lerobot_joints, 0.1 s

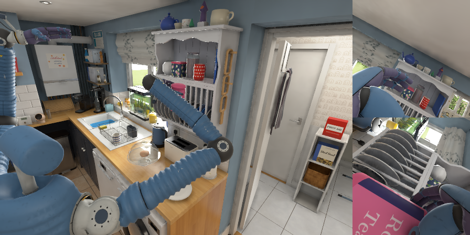R joints 133 62 -87 112 48 -96 -14, 626 -505 702, 36 -87 -33, 93 36 6, 99, tips 16 -30 135, 24 84 143, 7 83 144, -11 79 136. L joints 110 31 -26 95 -89 67 -87, 457 79 994, -14 -98 -11, -94 17 -31, 116, tips 15 27 139, 23 -111 142, 6 -111 142, -11 -111 137. Torso joints 423. Camera -446 -518 935, 93 2 -36, 3 -100 2
{"right_j1.pos": 133.1, "right_j2.pos": 62.1, "right_j3.pos": -86.7, "right_j4.pos": 112.0, "right_j5.pos": 48.3, "right_j6.pos": -95.7, "right_j7.pos": -13.5, "right_grip.pos": 85, "right_thumb_x.pos": 15.7, "right_thumb_y.pos": -30.0, "right_thumb_z.pos": 134.5, "right_index_x.pos": 24.5, "right_index_y.pos": 84.3, "right_index_z.pos": 143.0, "right_middle_x.pos": 7.1, "right_middle_y.pos": 83.4, "right_middle_z.pos": 143.5, "right_ring_x.pos": -11.0, "right_ring_y.pos": 78.7, "right_ring_z.pos": 136.4, "left_j1.pos": 109.7, "left_j2.pos": 30.9, "left_j3.pos": -25.6, "left_j4.pos": 95.4, "left_j5.pos": -88.5, "left_j6.pos": 67.0, "left_j7.pos": -87.5, "left_grip.pos": 100, "left_thumb_x.pos": 15.1, "left_thumb_y.pos": 26.8, "left_thumb_z.pos": 138.8, "left_index_x.pos": 23.1, "left_index_y.pos": -110.9, "left_index_z.pos": 142.2, "left_middle_x.pos": 6.0, "left_middle_y.pos": -110.8, "left_middle_z.pos": 142.1, "left_ring_x.pos": -10.6, "left_ring_y.pos": -111.5, "left_ring_z.pos": 137.5, "t1.pos": 422.6}

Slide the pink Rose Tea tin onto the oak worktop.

{"right_j1.pos": 129.7, "right_j2.pos": 65.0, "right_j3.pos": -87.0, "right_j4.pos": 117.4, "right_j5.pos": 48.0, "right_j6.pos": -91.7, "right_j7.pos": -11.0, "right_grip.pos": 72, "right_thumb_x.pos": 14.9, "right_thumb_y.pos": -19.5, "right_thumb_z.pos": 139.0, "right_index_x.pos": 23.6, "right_index_y.pos": 76.0, "right_index_z.pos": 142.2, "right_middle_x.pos": 6.9, "right_middle_y.pos": 78.6, "right_middle_z.pos": 142.3, "right_ring_x.pos": -10.4, "right_ring_y.pos": 74.0, "right_ring_z.pos": 135.5, "left_j1.pos": 109.5, "left_j2.pos": 31.0, "left_j3.pos": -25.5, "left_j4.pos": 95.6, "left_j5.pos": -88.5, "left_j6.pos": 67.0, "left_j7.pos": -87.4, "left_grip.pos": 100, "left_thumb_x.pos": 15.1, "left_thumb_y.pos": 26.8, "left_thumb_z.pos": 138.8, "left_index_x.pos": 23.1, "left_index_y.pos": -110.9, "left_index_z.pos": 142.2, "left_middle_x.pos": 6.0, "left_middle_y.pos": -110.8, "left_middle_z.pos": 142.1, "left_ring_x.pos": -10.6, "left_ring_y.pos": -111.5, "left_ring_z.pos": 137.5, "t1.pos": 424.3}
